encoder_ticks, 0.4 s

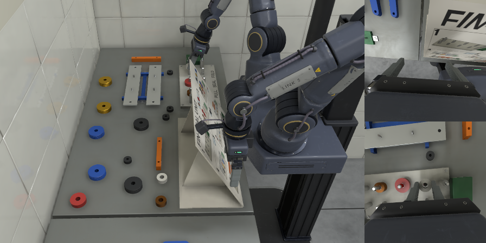R joints 56 15 18 133 -56 8 11, 328 -376 926, 34 0 -94, -1 -100 0, 32. L joints -9 -12 -25 132 -30 57 -1, 252 328 1044, 0 0 -100, 0 -100 0, 110. Torso joints 580. Base. Camera 405 976 1759, -2 -76 -65, -100 3 0
2689,2217,2252,3565,1413,2134,2171,32,1950,1911,1759,3547,1712,2695,2040,110,580,0,0,2048

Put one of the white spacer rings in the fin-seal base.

2600,2237,2147,3565,1345,2098,2240,0,1950,1911,1759,3547,1712,2695,2040,110,580,0,0,2048
